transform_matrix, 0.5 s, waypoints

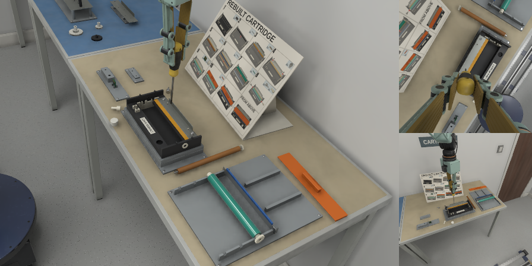R 668 -377 246, 0 1 -100, -93 -37 0, 30. Base. Camera 197 -1220 818, 43 62 -66, 86 -50 8
matrix: 0.369 -0.929 -0.003 0.668 -0.929 -0.369 0.006 -0.377 -0.007 0.001 -1.000 0.246; gripper: 0.030
base: 0.000 0.000 0.000

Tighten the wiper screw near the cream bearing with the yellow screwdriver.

matrix: 0.925 -0.379 -0.001 0.667 -0.379 -0.925 0.001 -0.404 -0.001 -0.001 -1.000 0.246; gripper: 0.021
